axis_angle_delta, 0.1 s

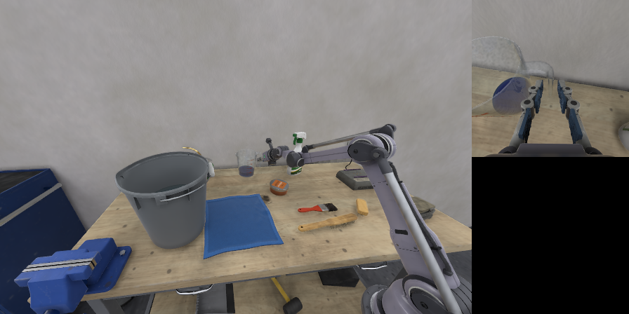R 730 -178 89, 79 -19 -58, -26 -96 -5, 28. Camera 78 430 520, 76 -49 -42, -54 -84 0

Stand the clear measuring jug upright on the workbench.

position: -2.5 0.6 1.1
